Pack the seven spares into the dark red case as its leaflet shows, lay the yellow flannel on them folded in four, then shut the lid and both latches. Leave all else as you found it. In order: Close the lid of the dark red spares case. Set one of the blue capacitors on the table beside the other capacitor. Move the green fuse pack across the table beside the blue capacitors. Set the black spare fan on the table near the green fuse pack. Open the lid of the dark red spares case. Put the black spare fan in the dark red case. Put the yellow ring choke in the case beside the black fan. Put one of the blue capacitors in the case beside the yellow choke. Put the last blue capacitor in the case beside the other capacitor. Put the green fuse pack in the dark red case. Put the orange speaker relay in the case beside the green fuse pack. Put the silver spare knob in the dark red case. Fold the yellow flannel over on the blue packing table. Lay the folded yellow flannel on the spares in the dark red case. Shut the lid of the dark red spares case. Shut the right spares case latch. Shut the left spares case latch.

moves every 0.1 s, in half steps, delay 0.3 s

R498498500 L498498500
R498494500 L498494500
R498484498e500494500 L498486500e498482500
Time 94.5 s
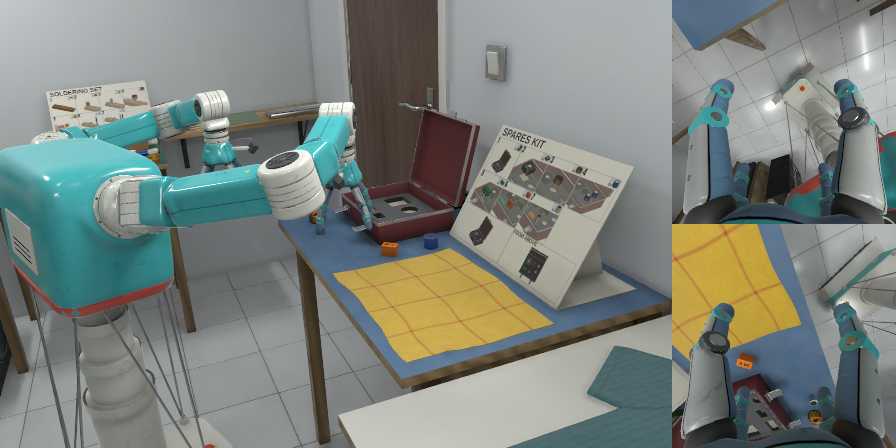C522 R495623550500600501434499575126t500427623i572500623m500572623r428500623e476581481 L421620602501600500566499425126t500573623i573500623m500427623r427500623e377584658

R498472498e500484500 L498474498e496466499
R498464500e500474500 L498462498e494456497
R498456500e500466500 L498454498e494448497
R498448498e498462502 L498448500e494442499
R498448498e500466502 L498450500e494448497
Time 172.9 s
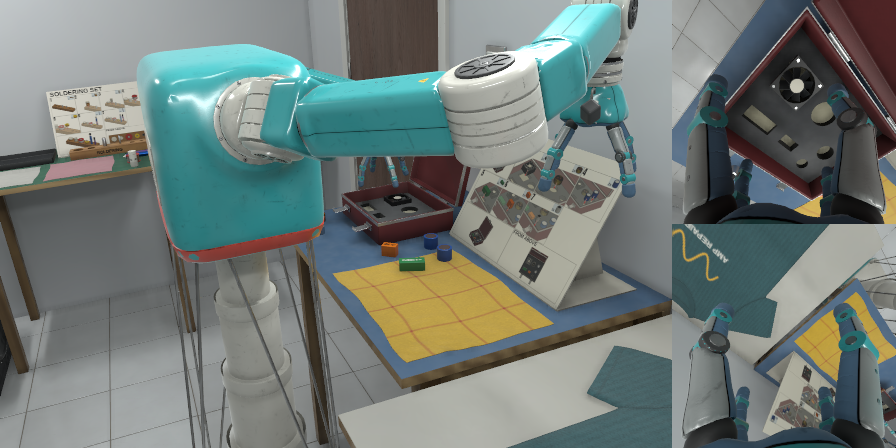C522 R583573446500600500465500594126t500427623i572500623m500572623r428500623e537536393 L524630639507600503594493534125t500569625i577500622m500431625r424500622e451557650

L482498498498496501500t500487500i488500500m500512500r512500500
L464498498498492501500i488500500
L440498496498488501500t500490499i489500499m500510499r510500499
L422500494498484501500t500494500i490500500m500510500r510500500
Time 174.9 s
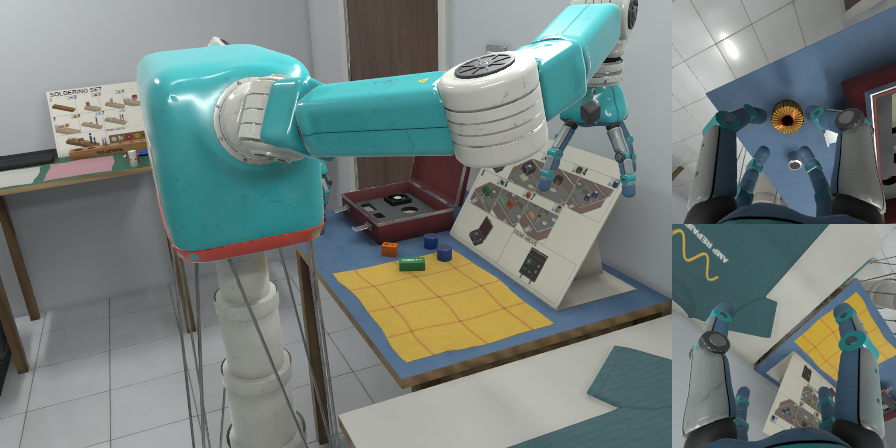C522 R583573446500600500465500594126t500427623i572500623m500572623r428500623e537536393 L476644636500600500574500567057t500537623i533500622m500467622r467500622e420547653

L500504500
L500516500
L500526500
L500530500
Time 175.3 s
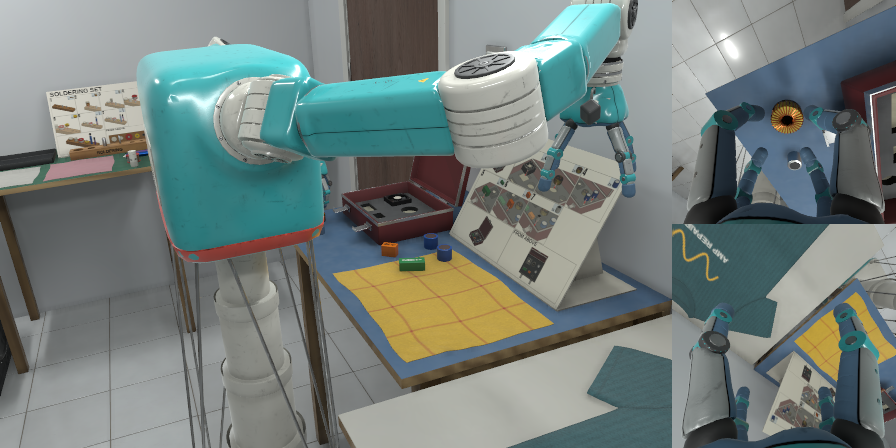C522 R583573446500600500465500594126t500427623i572500623m500572623r428500623e537536393 L476644637500600500574500567061t500537624i536500623m500463623r464500623e420547653

L500528500
L499520498
L498512501t500491500i491500500m500509500r508500500
L498506501t500487500i488500500m500512500r512500500
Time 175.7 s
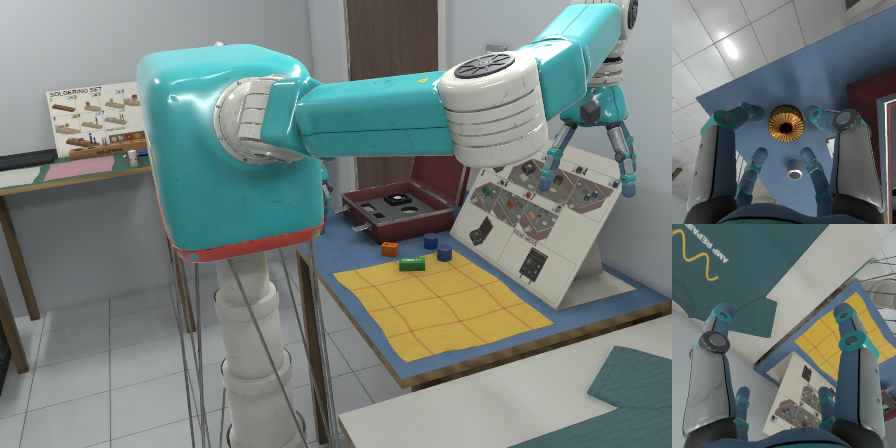C522 R583573446500600500465500594126t500427623i572500623m500572623r428500623e537536393 L476649637500600500574500567061t500537624i537500623m500463623r464500623e421551653

L499502498t500487500i487500500m500512500r512500500
L499500498t500493500i494500500m500506500r502500500
Lt500497499i498500499m500503499r503500499
Lt500492497i492500497m500510497r509500497
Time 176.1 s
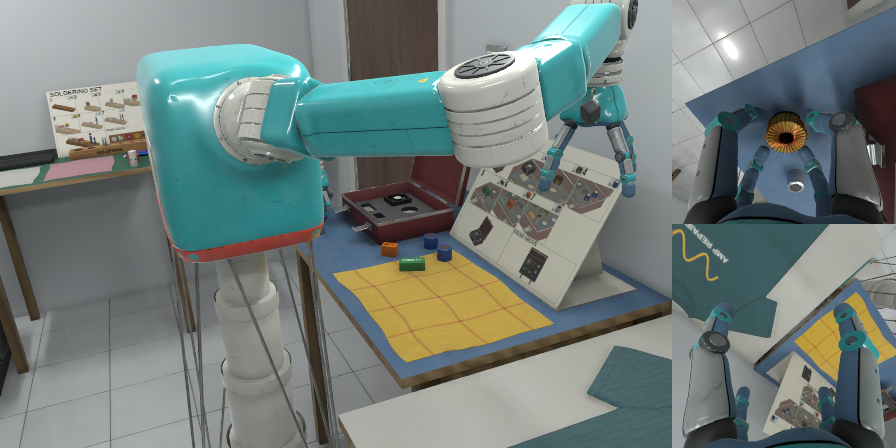C522 R583573446500600500465500594126t500427623i572500623m500572623r428500623e537536393 L476653637500600500574500567047t500530624i531500623m500469623r469500623e422553653

Lt500488495i485500494m500516494r516500494
L499490498t500486494i482500493m500519492r519500493
L499472498i483500493
L504448499
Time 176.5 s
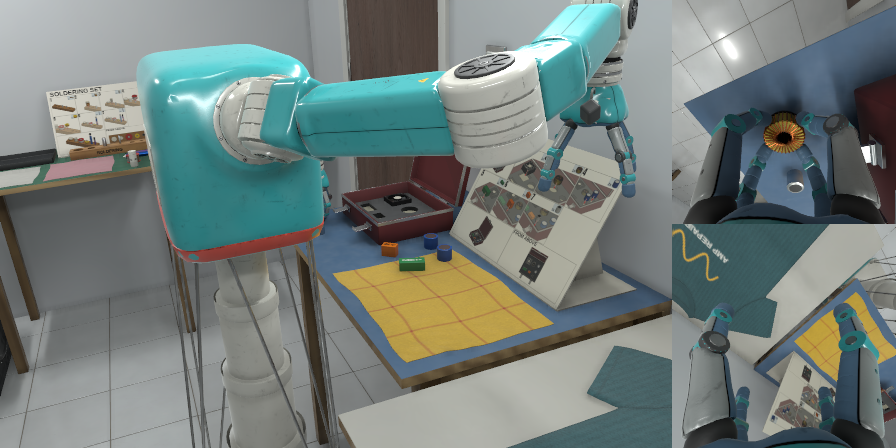C522 R583573446500600500465500594126t500427623i572500623m500572623r428500623e537536393 L476653637500600500574500567042t500527624i527500623m500472624r471500623e422554653

L510426500500498500500
Re500502500 L529420496500490500500e506458501
L556430492500476500500
L577452491500468500500
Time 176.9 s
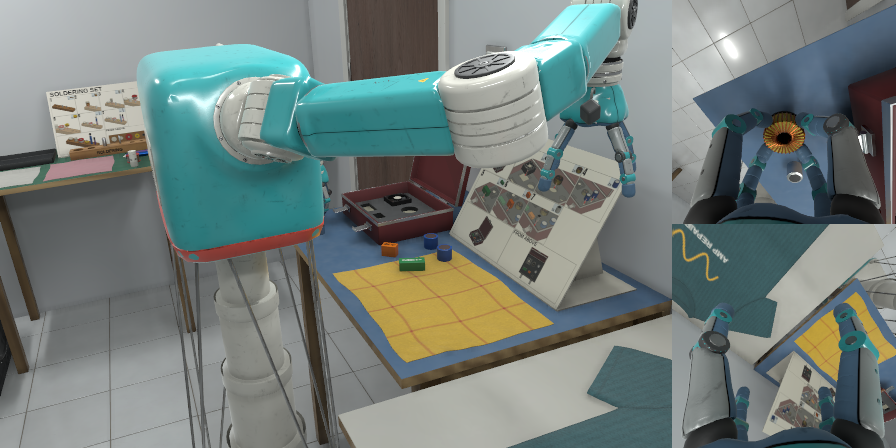C522 R583573446500600500465500594126t500427623i572500623m500572623r428500623e537536393 L476648637500600500574500567040t500526624i526500623m500473623r472500623e421550653

L585478491500466500500
L585492491500464500500
L583496489502464499500
L583496489503466500500
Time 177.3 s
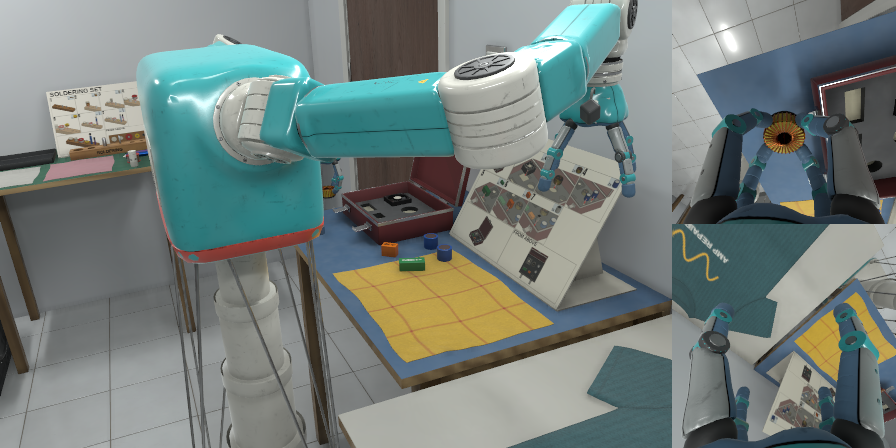C522 R583573446500600500465500594126t500427623i572500623m500572623r428500623e537537393 L488634635500600500563500578040t500526624i526500623m500473623r472500623e425546653

L586498490503466500500
L592498488502466499500
L597498487500468497500
L597502487500478500500
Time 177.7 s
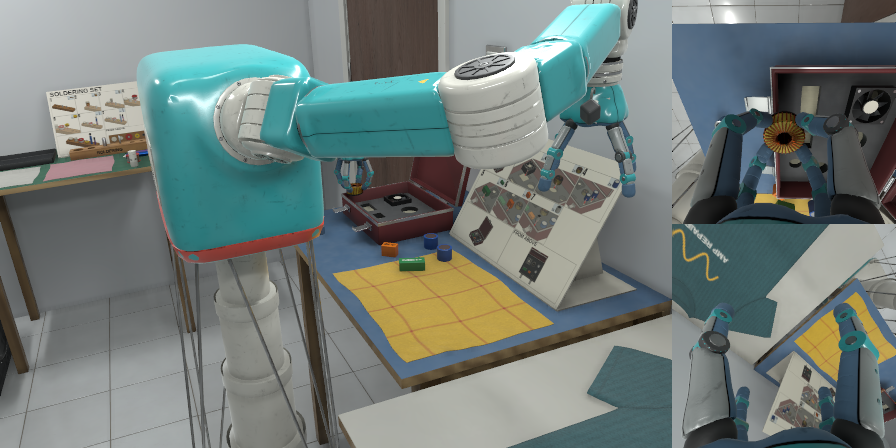C522 R583573446500600500465500594126t500427623i572500623m500572623r428500623e537537393 L506633633500600500540500592040t500526624i526500623m500473623r472500623e440555652

L591510489500490500500
L575522491
L550534494
L525538497
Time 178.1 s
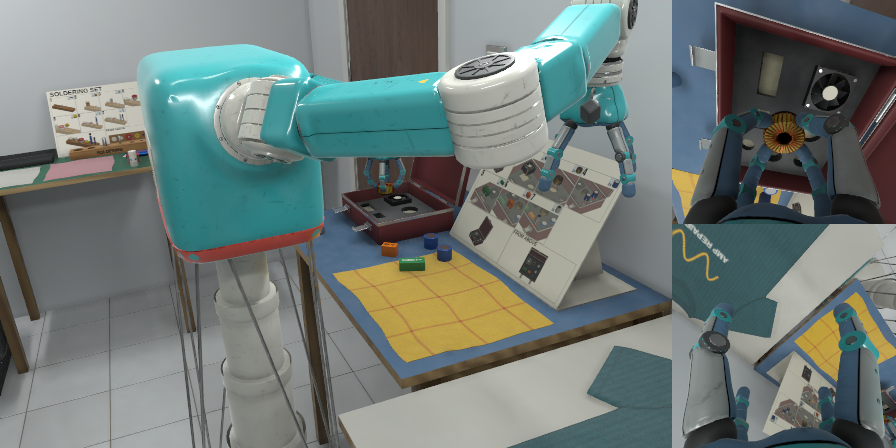C522 R583573446500600500465500594126t500427623i572500623m500572623r428500623e537536393 L527633630499600500518500598040t500526624i526500623m500473623r472500623e458562647

L509534499
L499522498
L497508500
hold
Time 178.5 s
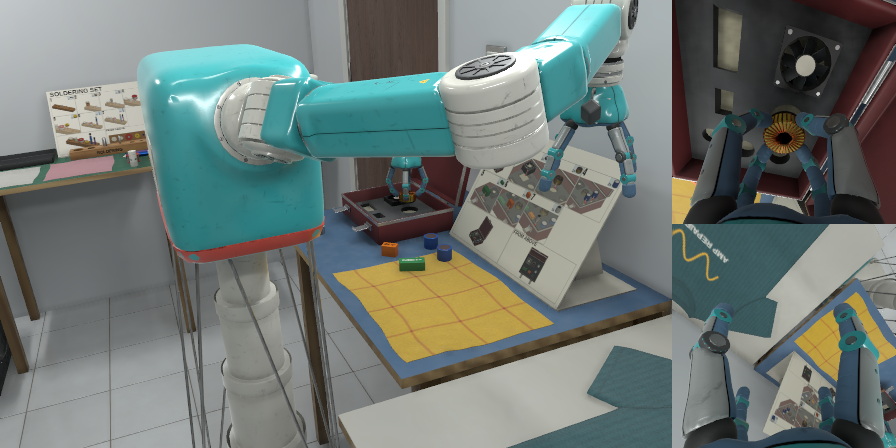C522 R583573446500600500465500594126t500427623i572500623m500572623r428500623e537537393 L539641629499600500517500599040t500526624i526500623m500473623r472500623e470568639

hold
L500498497
L503502498
L503508498
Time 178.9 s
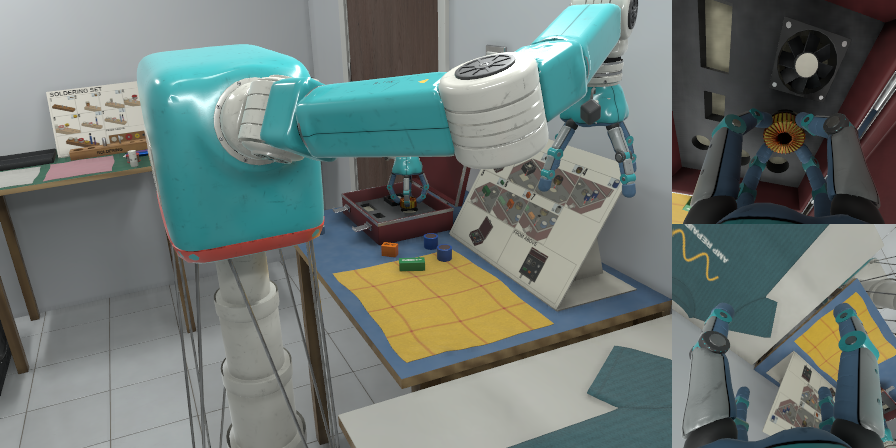C522 R583573446500600500465500594126t500427623i572500623m500572623r428500623e537537393 L539644629500600500517500599040t500526624i526500623m500473623r472500623e470569638

L499510498
L497512500
L497512500m499518492
L499506498m499518492
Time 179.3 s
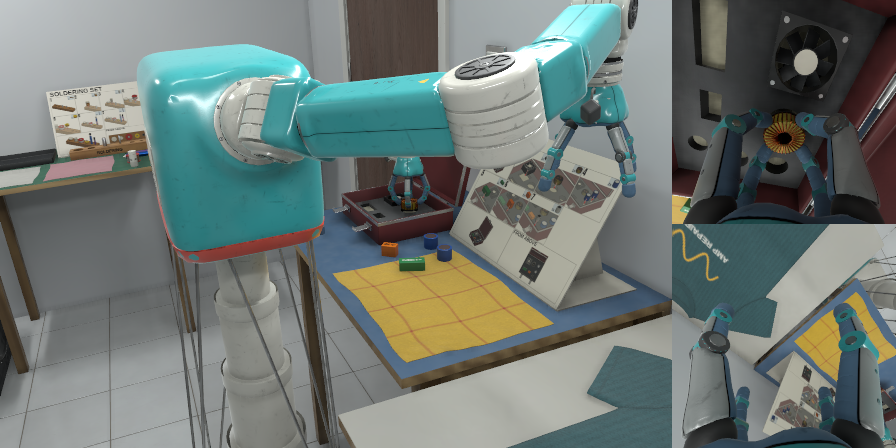C522 R583573446500600500465500594126t500427623i572500623m500572623r428500623e537537393 L540645628500600500517500599040t500526624i526500623m500473623r472500623e471570638

L499500498m499518493
Lm499518493
Lm499518493
Lt500490496i488500495m499514495r514500495
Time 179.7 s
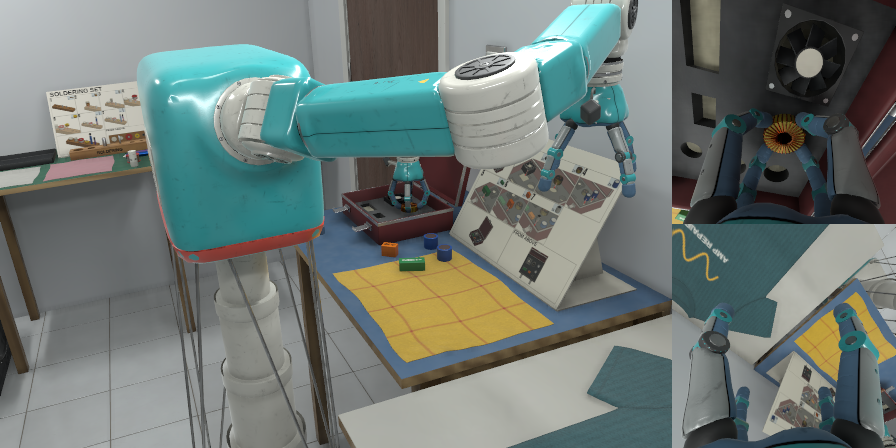C522 R583573446500600500465500594126t500427623i572500623m500572623r428500623e537537393 L540648628500600500517500599040t500526624i526500623m500473623r472500623e471572637

Lt500497499i496500499m500505499r505500499
Lt500501500i501500500m500499500r499500500
Lt500502500i502500500m500498500r498500500
Lt500503500i503500500m500497500r497500500
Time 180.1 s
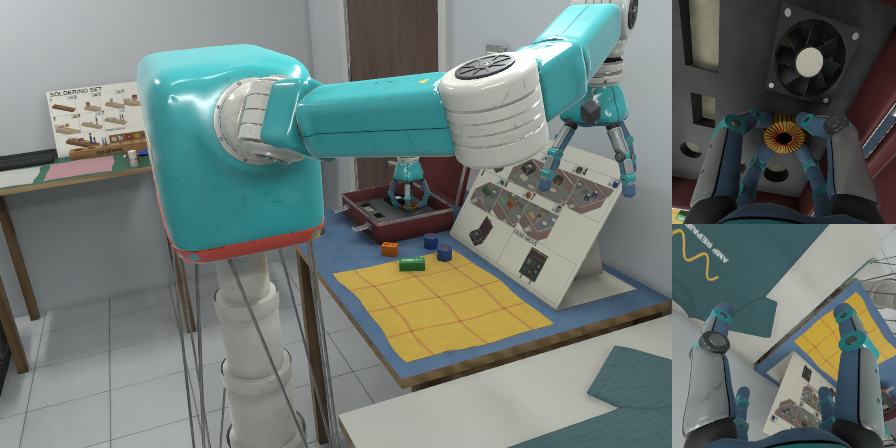C522 R583573446500600500465500594126t500427623i572500623m500572623r428500623e537537393 L540648628500600500517500599040t500526624i526500623m500473623r472500623e471572637

Lt500504500i504500500m500496500r496500500
Lt500505500i505500500m500495500r496500500
Lm500498500r498500500
hold
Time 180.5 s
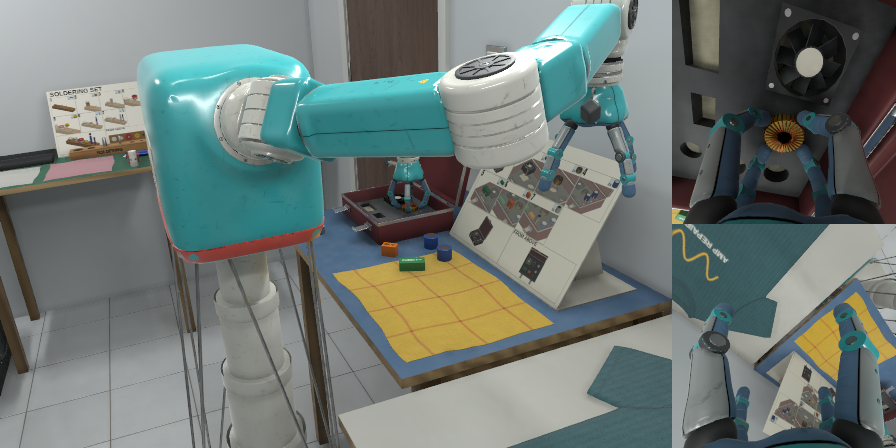C522 R583573446500600500465500594126t500427623i572500623m500572623r428500623e537537393 L540648628500600500517500599046t500529624i528500623m500470623r470500623e471572637

hold
hold
L499486498
L499474498
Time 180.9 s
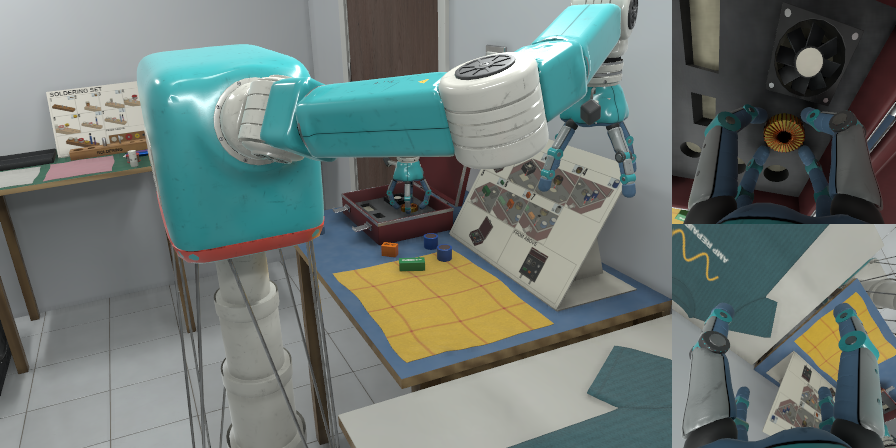C522 R583573446500600500465500594126t500427623i572500623m500572623r428500623e537537393 L540648628500600500517500599054t500534624i533500623m500467624r467500623e471572637

L499460496
L501452484t500497499i498500499m500502499r502500499
L506456457t500494498i493500498m500508498r507500498
L509468427t500498500i499500500m500501500r501500500e522486489
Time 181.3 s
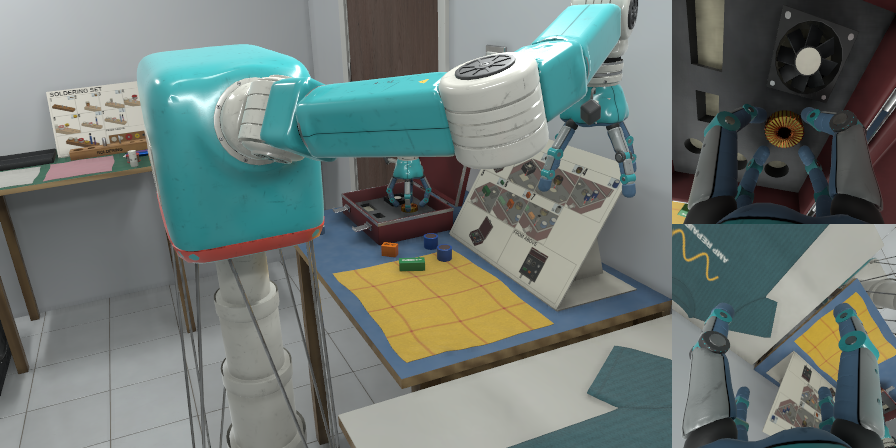C522 R583573446500600500465500594126t500427623i572500623m500572623r428500623e537537393 L540646628500600500517500599054t500534624i533500623m500467624r467500623e471570638

L512480410t500496499i495500499m500505499r505500499
L513490405t500501501i502500501m500498501r499500501
L513498402
L513498402r498500501
